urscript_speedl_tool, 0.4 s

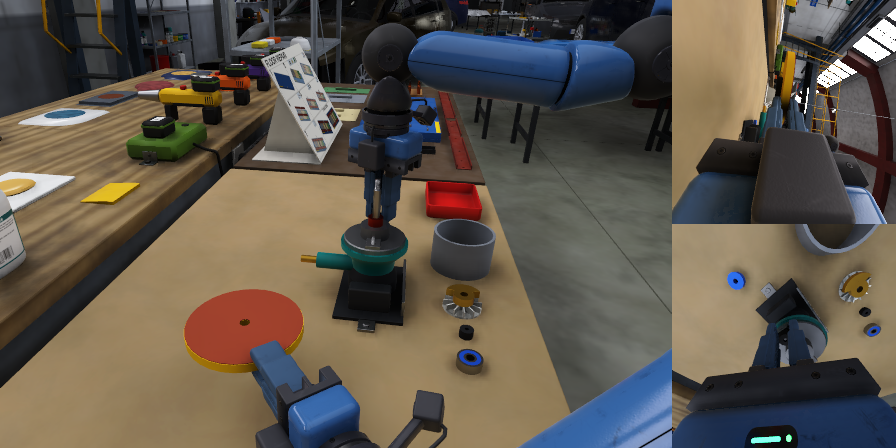R 73 295 643, 0 100 0, 80 0 -60, 17. L -60 321 342, -51 0 86, 0 -100 0, 10. Base. Camera 416, 1 44 90, 100 -1 0

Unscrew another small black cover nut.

speedl(in_tool([-0.009, -0.016, 0.000, -0.01, 0.01, -2.15]), a=5) # right
rq_move(223) # right
speedl(in_tool([0.000, 0.000, 0.000, 0.00, 0.00, 0.00]), a=5) # left
rq_move(255) # left
set_base([0.000, 0.000, 0.000])
